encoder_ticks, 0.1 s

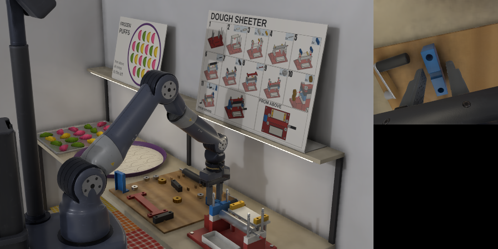R joints -16 56 73 0 51 90, 567 141 839, 0 0 -100, -96 -27 0, 34. Torso joints 514. Base. Camera -227 -1352 1669, 40 87 -31, 91 -42 0
1871,2684,2883,2046,2625,3073,34,514,0,0,2048

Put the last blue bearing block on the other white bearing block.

1871,2683,2883,2046,2626,3073,9,514,0,0,2048
